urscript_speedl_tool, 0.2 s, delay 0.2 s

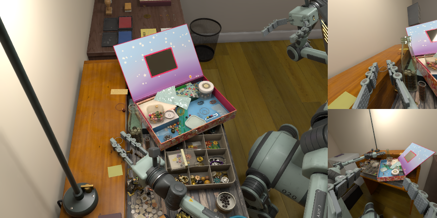R 395 586 861, -79 26 -56, -46 37 81, 116. L -127 733 521, -67 3 74, 74 0 67, 26. Camera 856, 1 75 67, 100 -1 0

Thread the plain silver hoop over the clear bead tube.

speedl(in_tool([0.000, 0.000, 0.000, 0.00, 0.00, 0.00]), a=5) # right
rq_move(0) # right
speedl(in_tool([0.045, 0.006, -0.001, 0.00, 0.00, 0.00]), a=5) # left
rq_move(217) # left
